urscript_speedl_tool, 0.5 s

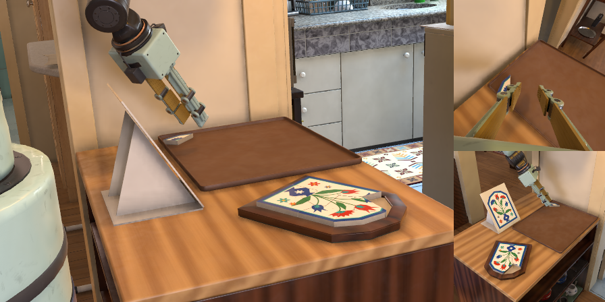R -114 345 1457, 39 81 44, 75 0 -66, 49. Camera 439, -2 29 96, 100 7 0

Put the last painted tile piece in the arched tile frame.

speedl(in_tool([0.020, -0.156, 0.073, 0.11, -0.01, -0.20]), a=5)
rq_move(184)
